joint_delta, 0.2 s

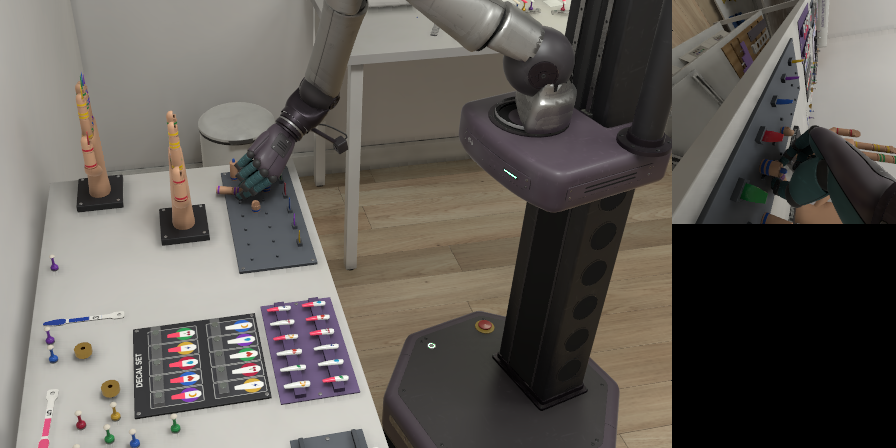R joints 29 58 -22 107 -68 -65 -32, 501 -266 779, 61 -36 -70, 51 86 0, 8, tips 15 30 125, 15 63 125, 6 43 74, -9 40 66, -22 39 59. Torso joints 653. Base. Camera 922 966 1629, -37 -72 -58, -90 44 1

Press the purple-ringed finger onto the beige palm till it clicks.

R500500500500500500500492t500506500i500495500m500500500l500500500
